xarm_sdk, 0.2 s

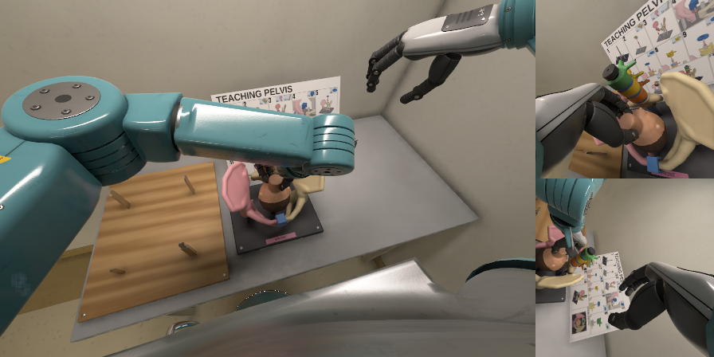R 405 -319 383, 33 -7 -94, 68 72 18, 46, tips 15 16 124, 24 77 125, 6 78 125. L 390 -103 191, -2 -1 -100, -85 -52 2, 25, tips 15 -26 124, 24 -66 125, 6 -65 125. Base. Head -15 55. Camera 143 -18 576, 55 -15 -82, -26 -97 0
right.set_servo_cartesian([405.4, -319.2, 382.8, 169.3, 16.4, 133.6])
right.set_gripper_position(412)
right.move_thumb(14.8, 15.9, 124.3)
right.move_index(23.9, 77.2, 125.5)
right.move_middle(6.1, 77.6, 125.2)
left.set_servo_cartesian([390.4, -102.7, 190.8, 178.7, 0.4, -58.4])
left.set_gripper_position(219)
left.move_thumb(15.5, -25.7, 124.3)
left.move_index(24.0, -65.8, 125.5)
left.move_middle(6.1, -65.2, 124.8)
base.move(0.0, 0.0, 0.0)
head.move(-14.9, 55.1)

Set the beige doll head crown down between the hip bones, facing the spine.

right.set_servo_cartesian([405.4, -319.2, 382.4, 169.3, 16.4, 133.6])
right.move_thumb(14.8, 16.0, 124.3)
right.move_index(23.9, 77.0, 125.5)
right.move_middle(5.8, 77.8, 125.2)
left.set_servo_cartesian([390.2, -102.8, 187.1, 178.7, 0.4, -58.4])
left.set_gripper_position(88)
left.move_thumb(17.9, -43.9, 119.3)
left.move_index(22.1, -53.9, 121.7)
left.move_middle(6.1, -59.0, 122.6)
base.move(-0.2, 0.1, 0.0)
